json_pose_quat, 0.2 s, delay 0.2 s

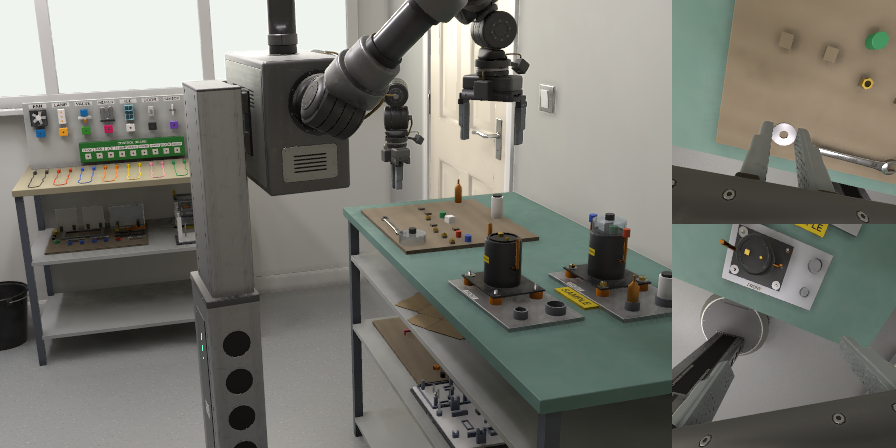R 389 -301 392, 0 0 -100, 50 -87 0, 110. L 540 502 107, 0 0 -100, -6 -100 0, 24. Base. Camera -426 -1659 666, 32 91 -28, 94 -34 -3
{"right": {"position": [0.389, -0.301, 0.392], "rotation": [0.001, 0.966, 0.257, 0.001], "gripper": 0.110}, "left": {"position": [0.540, 0.502, 0.107], "rotation": [0.001, -1.000, 0.030, -0.001], "gripper": 0.024}, "base": [0.000, 0.000, 0.000]}

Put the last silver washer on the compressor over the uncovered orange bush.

{"left": {"position": [0.545, 0.462, 0.185], "rotation": [0.001, -1.000, -0.009, 0.001], "gripper": 0.019}}
